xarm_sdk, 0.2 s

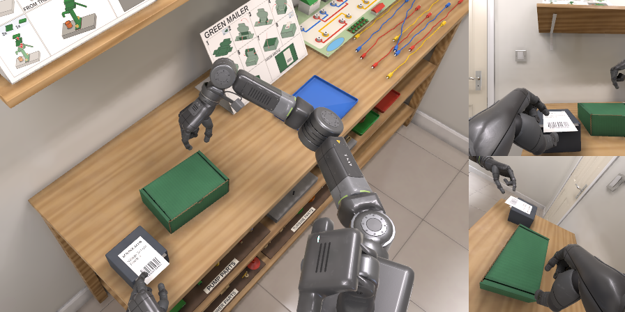R 571 -351 976, -7 4 -100, 55 83 -1, 24, tips 15 20 125, 15 74 125, 6 43 74, -10 40 66, -21 39 60. L 491 45 923, 40 -74 -54, -81 -1 -59, 21, tips 15 -22 125, 15 -72 126, 6 -43 74, -10 -40 66, -21 -39 60. Base. Camera 153 351 2018, 24 -54 -81, -91 -42 2
right.set_servo_cartesian([570.6, -351.1, 975.6, -179.7, -4.9, 146.5])
right.set_gripper_position(210)
right.move_thumb(15.1, 19.8, 124.7)
right.move_index(15.0, 73.7, 125.1)
right.move_middle(6.3, 43.3, 74.2)
right.move_ring(-9.7, 40.2, 66.3)
right.move_little(-21.2, 39.2, 59.6)
left.set_servo_cartesian([491.1, 45.0, 922.6, -132.5, -36.8, -122.6])
left.set_gripper_position(182)
left.move_thumb(15.2, -22.1, 124.6)
left.move_index(15.1, -71.9, 125.6)
left.move_middle(6.3, -43.5, 74.0)
left.move_ring(-9.9, -40.1, 66.3)
left.move_little(-21.5, -39.0, 60.0)
base.move(0.0, 0.0, 0.0)

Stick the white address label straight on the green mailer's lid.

right.set_servo_cartesian([571.2, -351.4, 974.9, -179.7, -4.9, 146.5])
right.set_gripper_position(208)
right.move_thumb(15.0, 19.7, 124.7)
right.move_index(15.5, 73.8, 125.3)
right.move_middle(5.5, 43.3, 74.3)
right.move_ring(-10.5, 39.8, 66.4)
right.move_little(-21.9, 39.2, 59.5)
left.set_servo_cartesian([505.4, 19.4, 902.4, -132.6, -36.9, -122.6])
left.set_gripper_position(125)
left.move_thumb(15.2, -27.1, 123.6)
left.move_index(15.1, -67.9, 124.6)
left.move_middle(6.2, -43.4, 73.3)
left.move_ring(-9.9, -40.1, 65.3)
left.move_little(-20.8, -39.7, 59.7)
base.move(-0.1, -0.1, 0.0)
